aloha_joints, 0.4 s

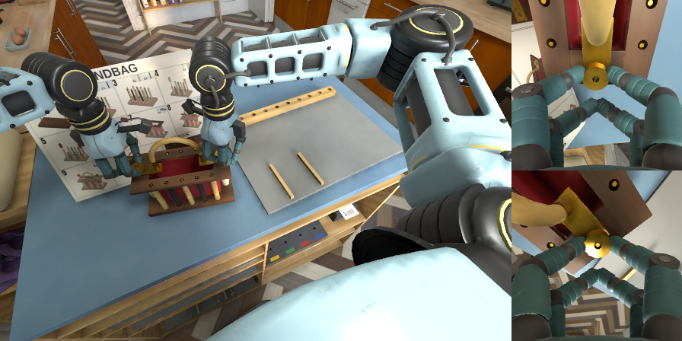R joints 102 45 -102 109 -83 84 -57, 447 -154 144, 0 0 -100, 50 -86 0, 17, tips 18 -15 131, 19 18 131, -19 5 128, -19 -4 128. L joints 105 16 -110 76 108 -78 38, 529 51 144, 0 0 -100, -95 32 -1, 17, tips 19 15 130, 19 -18 130, -19 -4 127, -19 5 127. Torso joints 748. Base. Head -31 54. Camera 119 -38 558, 51 -30 -81, -51 -86 0
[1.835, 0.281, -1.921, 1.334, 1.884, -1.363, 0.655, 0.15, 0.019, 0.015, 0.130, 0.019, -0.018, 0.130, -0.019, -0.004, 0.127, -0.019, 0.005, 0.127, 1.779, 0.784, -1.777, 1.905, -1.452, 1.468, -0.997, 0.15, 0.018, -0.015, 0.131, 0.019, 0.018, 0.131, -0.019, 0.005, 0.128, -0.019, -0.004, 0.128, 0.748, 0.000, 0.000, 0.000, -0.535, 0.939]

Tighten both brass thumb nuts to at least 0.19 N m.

[1.836, 0.284, -1.921, 1.333, 1.885, -1.366, 0.654, 0.02, 0.019, -0.011, 0.115, 0.019, 0.024, 0.102, -0.019, 0.024, 0.105, -0.019, -0.024, 0.105, 1.774, 0.797, -1.771, 1.904, -1.455, 1.469, -1.166, 0.24, 0.018, -0.021, 0.131, 0.019, 0.024, 0.132, -0.019, 0.013, 0.129, -0.019, -0.011, 0.128, 0.748, 0.000, 0.000, 0.000, -0.536, 0.939]
